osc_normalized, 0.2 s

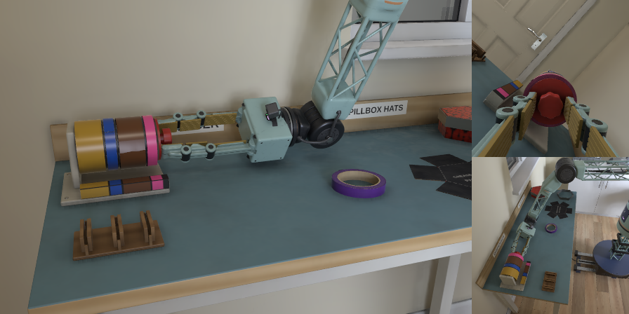R 916 527 81, 0 100 0, 82 0 57, 51. Camera 52 663 350, 90 -28 -34, -30 -95 0

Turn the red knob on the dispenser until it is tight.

[-0.001, 0.000, 0.002, 0.004, -0.488, -0.003, 0.42]
